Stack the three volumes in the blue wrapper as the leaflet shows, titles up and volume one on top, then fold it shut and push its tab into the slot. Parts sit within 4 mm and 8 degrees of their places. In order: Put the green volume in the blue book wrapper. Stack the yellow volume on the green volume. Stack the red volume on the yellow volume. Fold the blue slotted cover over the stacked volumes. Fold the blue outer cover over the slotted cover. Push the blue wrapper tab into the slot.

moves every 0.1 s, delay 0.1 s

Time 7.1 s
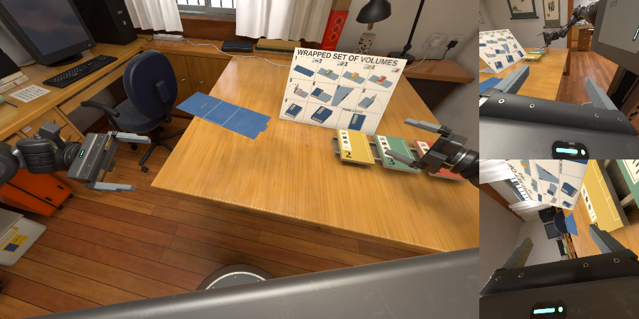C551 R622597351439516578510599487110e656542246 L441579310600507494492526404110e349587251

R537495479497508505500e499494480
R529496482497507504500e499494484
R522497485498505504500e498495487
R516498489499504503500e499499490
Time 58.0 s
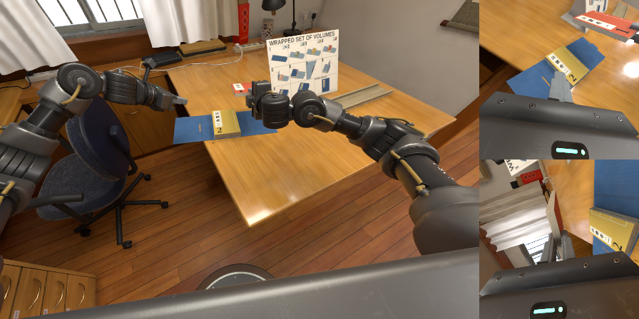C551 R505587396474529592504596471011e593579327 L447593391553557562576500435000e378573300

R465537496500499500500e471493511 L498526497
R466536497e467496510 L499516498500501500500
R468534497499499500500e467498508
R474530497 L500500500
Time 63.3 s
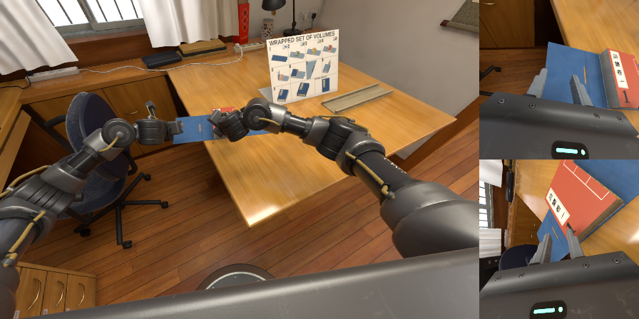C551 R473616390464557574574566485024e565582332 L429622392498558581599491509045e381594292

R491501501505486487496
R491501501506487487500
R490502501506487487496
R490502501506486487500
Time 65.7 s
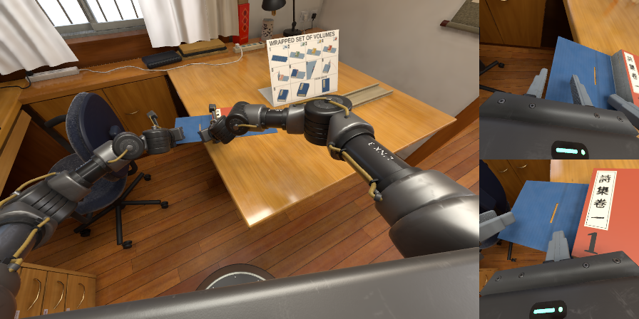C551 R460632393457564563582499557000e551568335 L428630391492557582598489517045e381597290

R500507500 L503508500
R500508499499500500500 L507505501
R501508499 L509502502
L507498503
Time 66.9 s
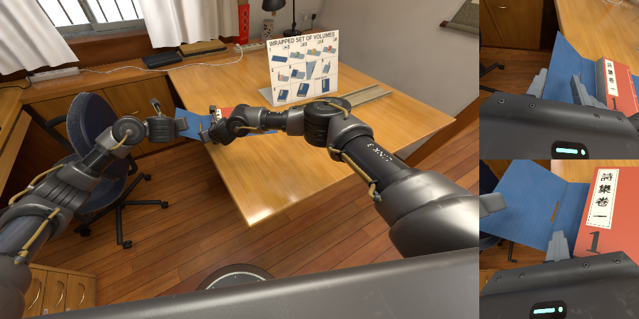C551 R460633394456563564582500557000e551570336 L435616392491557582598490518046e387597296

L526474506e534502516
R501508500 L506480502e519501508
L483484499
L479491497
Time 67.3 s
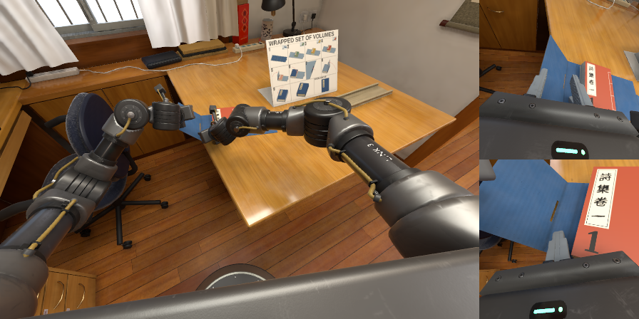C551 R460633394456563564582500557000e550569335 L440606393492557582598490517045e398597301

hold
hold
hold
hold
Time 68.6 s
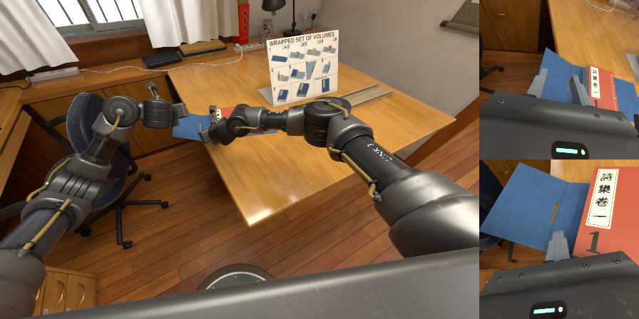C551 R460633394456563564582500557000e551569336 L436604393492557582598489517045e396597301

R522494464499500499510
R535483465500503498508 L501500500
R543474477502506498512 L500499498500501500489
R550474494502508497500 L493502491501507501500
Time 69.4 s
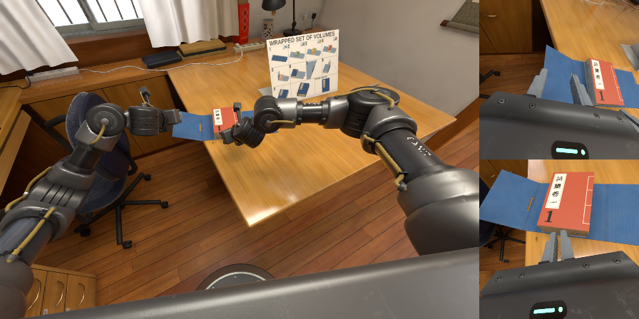C551 R488621384466563570588495547015e575562336 L432607388504555583599490502044e385598292

R553494532503508497506e531493494 L484517482504520502476
R551498534503508497500e527495494 L484518484504520502500
R549501535503508498506 L484521484504519501495
R547504536503508498500 L486523486504519501500
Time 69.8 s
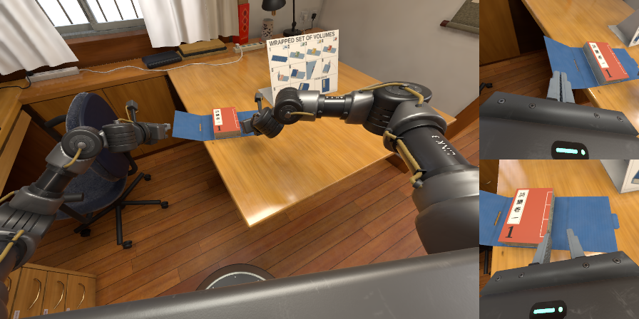C551 R509619397477561576593490536030e587559334 L426614381524551582597493476001e371601277

R546507537503508497505 L487524487504519501500
R544513537503509497500 L489526491504519501500
R539517536503508498504 L493528495504518501500
R530520530502507498500 L502527503503516501500
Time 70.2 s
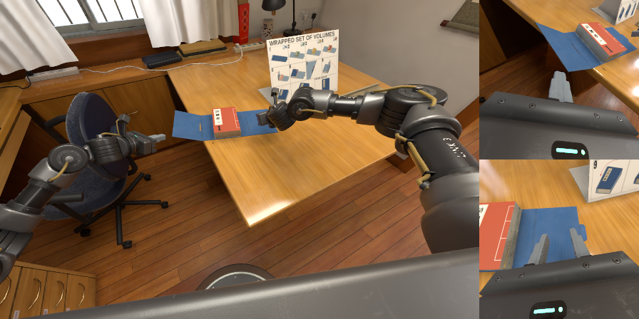C551 R527621412488558580596485525041e593560332 L421623376544548576587497451000e364601267

R521520523502505498500 L511522513503513501500
R510518512 L523513526502508500500
R503514504501501500500 L533505533
R500510501 L540496527
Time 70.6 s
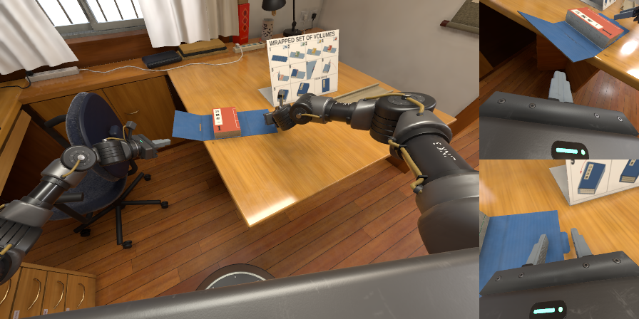C551 R536629421495557582597482518045e591565332 L424632380557545569577500436000e369602273

R500508500 L540491515499500501500
R500505499 L534482507499499501500
L529475505499499501500
L528473505498498502500
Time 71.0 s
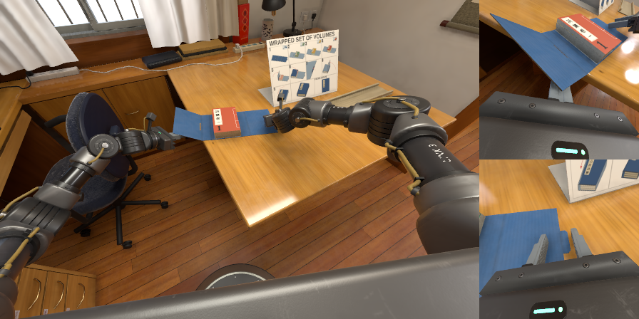C551 R536631422495556583597483517045e590566332 L439629389557546568577500436000e378602283

L531474506
R501505499 L534479506499499503500
L536485507500499504500
L538492507502502508500
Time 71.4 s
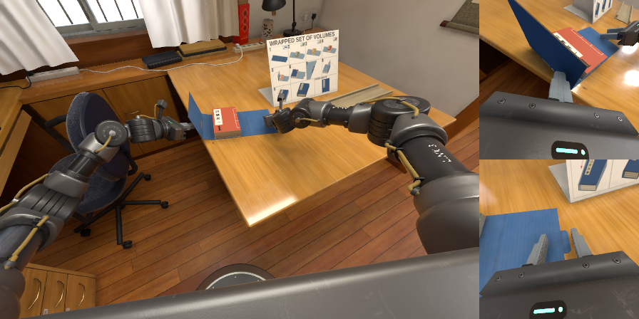C551 R536631422495556583597484517045e591566332 L451618391554548569578501438000e383599291

L538497507504504512500
L534502506506507514500
L528504505507507514500
L516504503504505509500
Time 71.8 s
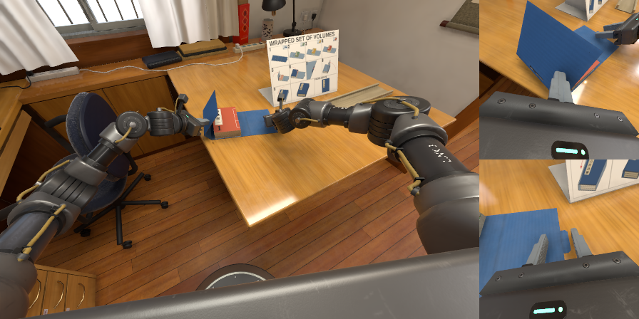C551 R536631422495556583597484517045e591567332 L465616393550552569574515435000e392596299

L506502502502502504500
hold
hold
hold
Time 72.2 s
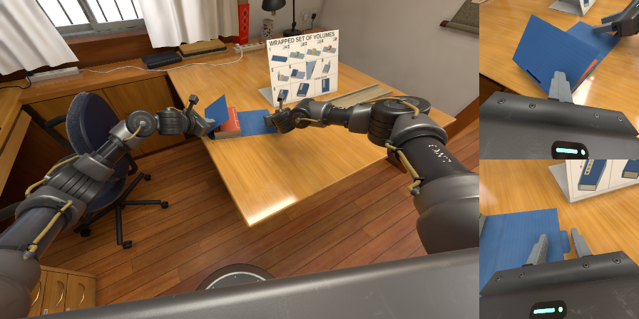C551 R536631422495556583597484517045e591567332 L469617394549553569570524432000e394595301

hold
L511508501502503504500
L520514502504506507500
L519516502503505507500
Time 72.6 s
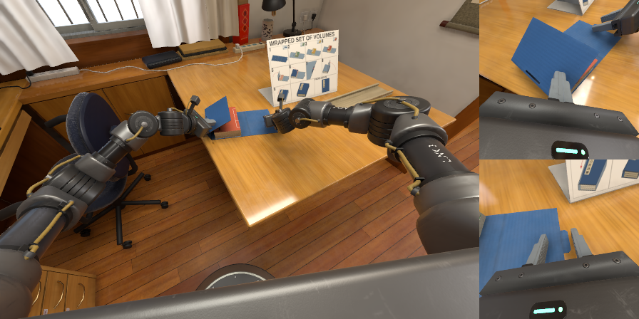C551 R536631422495556583597483517045e591567332 L472619394549554569567527431000e395595301

R501505499499500500500 L509513501e509507500
R501505498498500505500 L502512500
R501506497497500511500 L501511500
R501506497496500514500 L501509500
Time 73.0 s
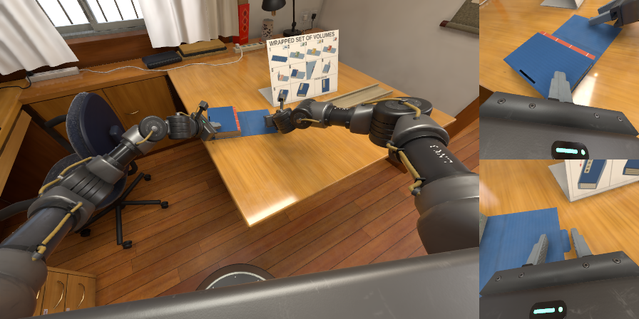C551 R536632421493556583598488517045e592567332 L475623395549554569564532430000e399597302

R500505498496501514500 L501509500
R496504498498501510500
R491503498499500504500
R491502499
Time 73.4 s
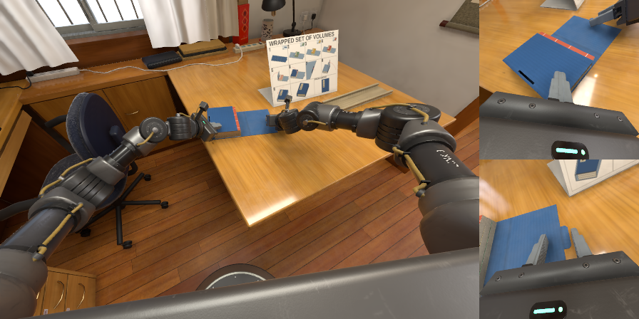C551 R536632421485556581599505515046e596569330 L475623395549553569564532430000e399598301

R492502499499499498500
R494501500500499495500
R494500500500499493500
R493498500500499492500
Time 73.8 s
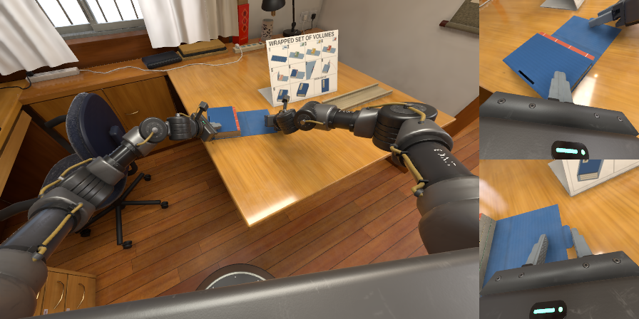C551 R535632420488557581599500515046e594569330 L475623395549553569564532430000e399598301

R493496499501499493500
R491494499500499497500e495493503
R494495500499500502500e498493502
R492496500499500506500e501498500
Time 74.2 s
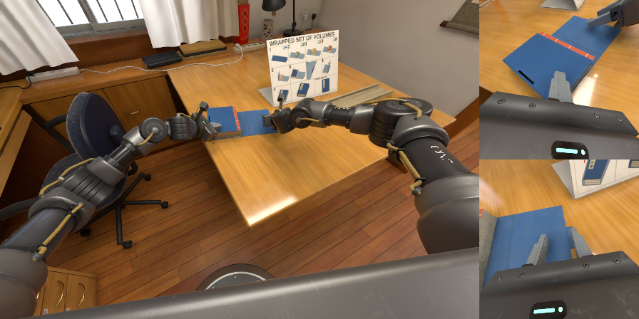C551 R533630420491557582598493516045e592567332 L476623395549553569564532430000e399598301

R491499499499500507500e502502499
R491503499499500507500
R493505500499500507500
R496508501499500506500
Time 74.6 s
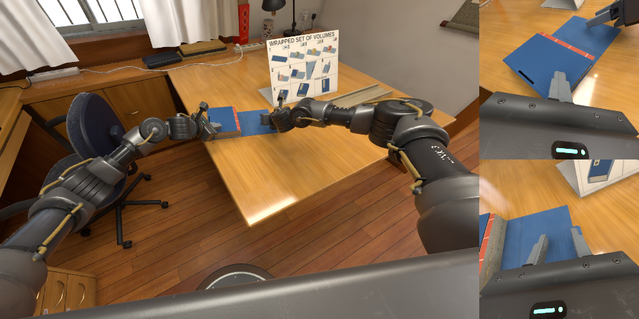C551 R529630419486557581599502516045e592567332 L475623395549553569564532430000e399598301

R499507501499500504500
R502499501499499501500
R506490498500499499500
R514491482500500501500
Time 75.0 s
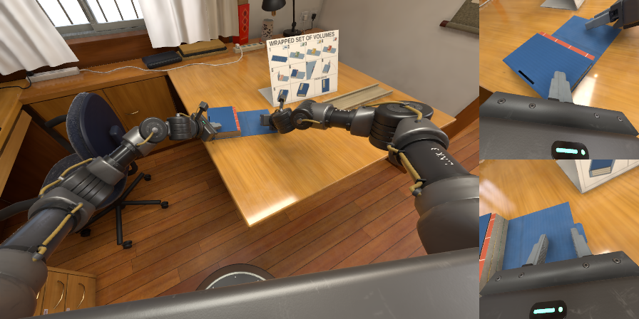C551 R529630419483557580598507516045e593569331 L475623395549553569564532430000e399598301

R521500465499500504500
R517506471499500504500
R507509488
hold
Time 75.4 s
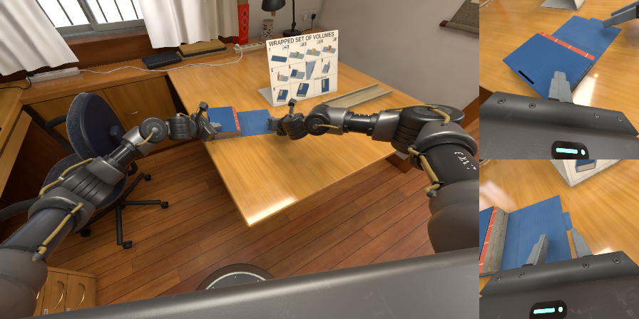C551 R535630409481557580598510516045e604568327 L475623395549553569564532430000e398598302

hold
hold
hold
hold
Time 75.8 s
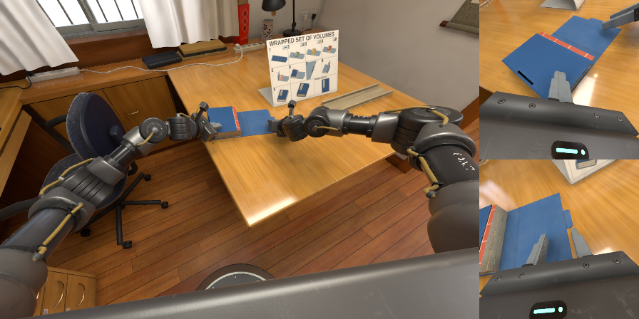C551 R535631409481557580598510516045e604569326 L475623395549553569564532430000e399598301

hold
hold
R499503502
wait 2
R500501502
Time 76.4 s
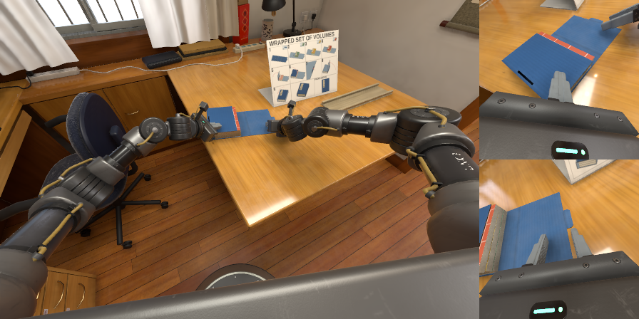C551 R535631409481557580598510516045e604569326 L475623395549553569564532430000e399598301

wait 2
R503498511500500499500
R507497522500500498500
R505500530500500496500
R500505529500500496500
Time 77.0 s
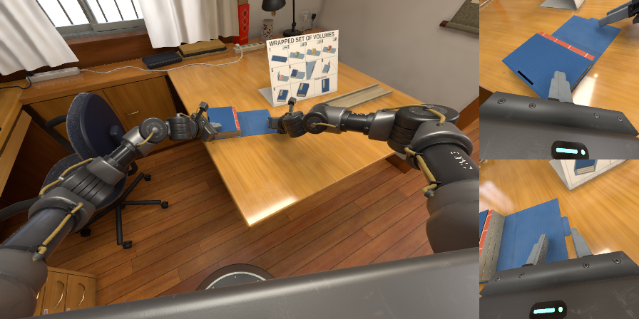C551 R537630415482557580598508516045e603568327 L475623395549553569564532430000e399598301

R498506520
R499506509
R500506502
R500506500
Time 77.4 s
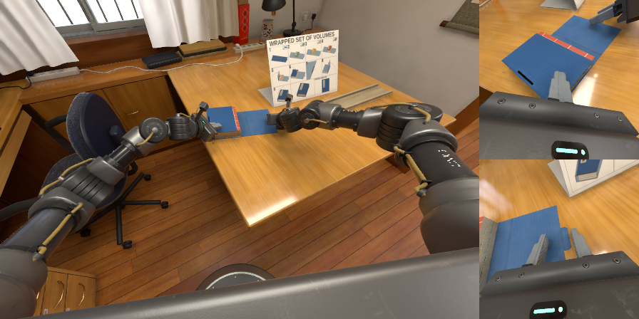C551 R536632421484557580599505516045e597569330 L475623395549553569564532430000e399598301

R497505500
R495505500500500500500
R493505500
R491505499
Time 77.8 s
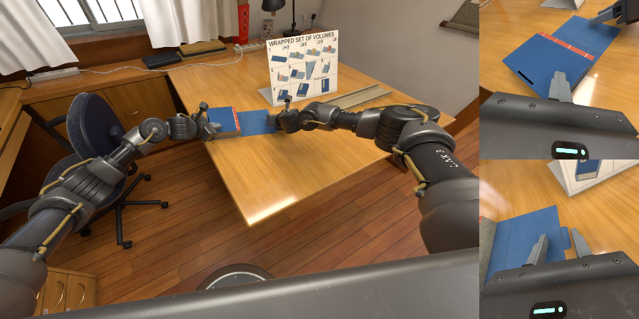C551 R536633421484557581599505516046e596570330 L475623395549553569564532430000e399598302

hold
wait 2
R494504500
R494503500
R494503500499499500500
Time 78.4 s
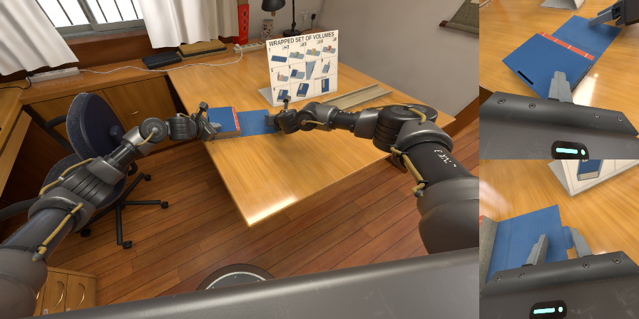C551 R535633421485557581599504515046e595570330 L475623395549553569564532430000e399598302

R493502500499499499500
R493501500500499498500
R493501500500498497500
R493500499500498496500
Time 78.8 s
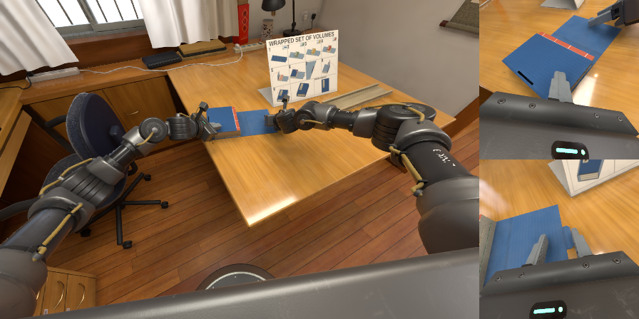C551 R535632421487557581599501515046e594569330 L475623395549553569564532430000e399598301

R493500499500499496500
R493499499500499495500
R492498499500499494500e492493504
R494498500e492493504
